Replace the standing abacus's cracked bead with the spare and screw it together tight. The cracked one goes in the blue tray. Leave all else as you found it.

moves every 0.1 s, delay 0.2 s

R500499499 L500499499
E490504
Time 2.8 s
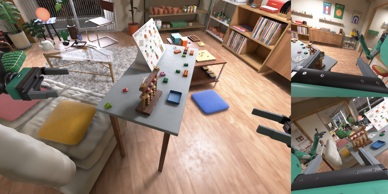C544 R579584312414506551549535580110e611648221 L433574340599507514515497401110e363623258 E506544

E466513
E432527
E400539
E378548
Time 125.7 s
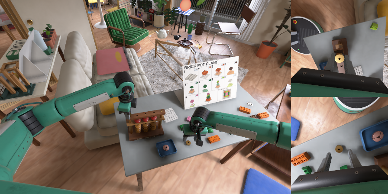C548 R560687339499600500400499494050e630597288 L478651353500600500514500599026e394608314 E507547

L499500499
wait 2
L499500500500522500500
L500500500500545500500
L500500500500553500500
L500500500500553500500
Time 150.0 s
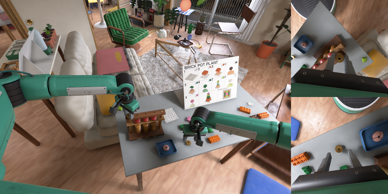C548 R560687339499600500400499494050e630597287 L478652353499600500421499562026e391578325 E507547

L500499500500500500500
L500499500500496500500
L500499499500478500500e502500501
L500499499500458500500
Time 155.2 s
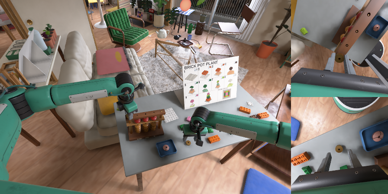C548 R560687339499600500400499494050e630597287 L478652353499600500547500412026e391590321 E507547

L499500498500553500500
L499500499500553500500
L499500499500553500500
L499501499500553500500
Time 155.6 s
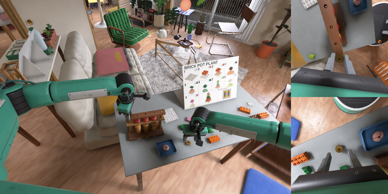C548 R560687339499600500400499494050e630597287 L478652353499600500470500405026e391586323 E507547

L499501499500553500500
L499502499500553500500
L500502499500553500500
L500502499500549500500
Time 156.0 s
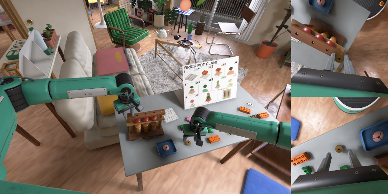C548 R560687339499600500400499494050e630597288 L478652353500600500411500455026e391583324 E507547

L500502499500531500500
L500502499500512500500
hold
hold
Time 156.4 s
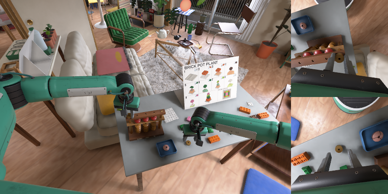C548 R560687339499600500400499494050e630597288 L478653353500600500402500518026e391580325 E507547

R500502499500499500495
R501506499500498500494 L500502499
R501512499
R500517499
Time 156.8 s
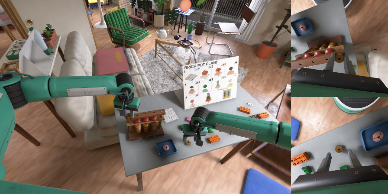C548 R560687339499600500400499494045e630597288 L478653353500600500402500520026e391580325 E507547

R500517498
R500514499
R500509500
R500505500
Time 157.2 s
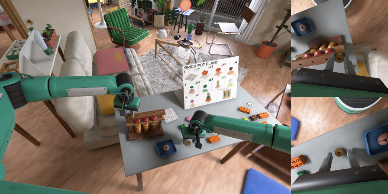C548 R560694339499600499400499493044e628600287 L478653353500600500402500520026e391580325 E507547

hold
R499500499
R499499499500500500460
R500499499500500500460
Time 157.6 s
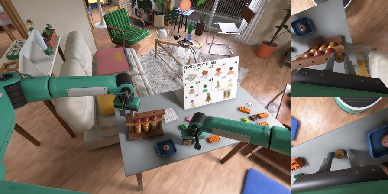C548 R560697339499600500400499493044e627601288 L478653353500600500402500520026e391580325 E507547

R500499499500500500462
hold
hold
hold
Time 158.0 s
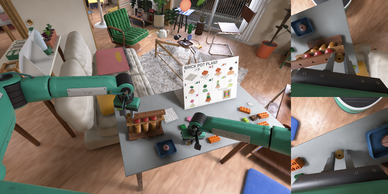C548 R560697339499600499400499493026e627601288 L478653353500600500402500520026e391580325 E507547

hold
hold
L500502499500500500520
hold
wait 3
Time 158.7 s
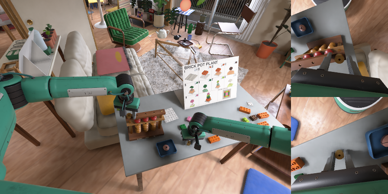C548 R560697339499600499400499493026e627601287 L478653353499600499402500520046e391580325 E507547

hold
L500497499
L500494499
R500497499 L500487499
R500493499 L500480499
R499483500500499500500 L496475497501493498500
